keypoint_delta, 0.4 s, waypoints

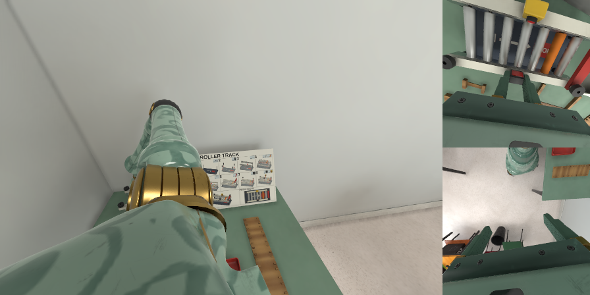R 377 87 -135, 0 100 0, -31 0 95, 110. L -346 585 486, 0 100 0, 96 0 28, 27. Base. Head 72 32. Camera 1502, 0 53 85, 100 0 0

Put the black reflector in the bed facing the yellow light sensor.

R500500500 L501501500520499505479499494 B500500500 E500500
